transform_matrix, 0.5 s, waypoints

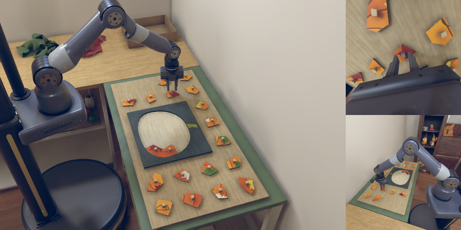R 606 -102 856, 0 0 -100, 88 -48 0, 27. Base. Camera -106 -1264 1915, 39 63 -67, 85 -53 0
matrix: 0.476 0.879 0.001 0.606 0.879 -0.476 0.000 -0.102 0.001 0.001 -1.000 0.856; gripper: 0.027
base: 0.000 0.000 0.000

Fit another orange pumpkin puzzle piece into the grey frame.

matrix: 0.476 0.880 0.001 0.605 0.880 -0.476 0.000 -0.103 0.001 0.001 -1.000 0.836
